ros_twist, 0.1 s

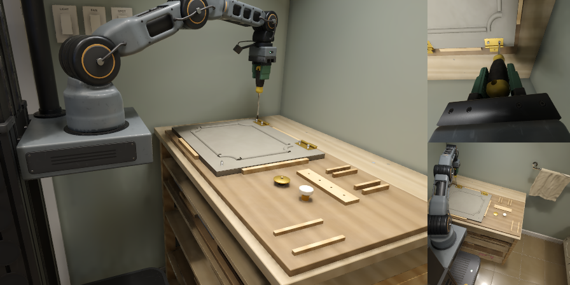R 653 203 212, -1 -1 -100, -17 99 0, 33. Base. Camera 50 -822 362, 36 87 -33, 93 -37 1

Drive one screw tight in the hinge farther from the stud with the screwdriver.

twist: {linear: {x: 0.003, y: -0.008, z: -0.006}, angular: {x: 0.00, y: 0.01, z: -1.66}}
gripper: {position: 0.001}
cmd_vel: {linear: {x: 0.000, y: 0.000}, angular: {z: 0.00}}
